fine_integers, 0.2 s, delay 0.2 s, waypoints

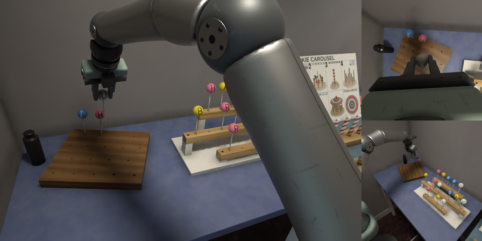R 714 229 227, 40 11 -91, 15 -99 -5, 32. Base. Camera 45 266 543, 78 -35 -52, -37 -93 6
71442,22868,22731,-29865,-2143,-6420,3218,0,0,0

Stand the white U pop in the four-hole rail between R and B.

67610,13886,26179,-29706,-2590,-6403,3022,-5,44,-1
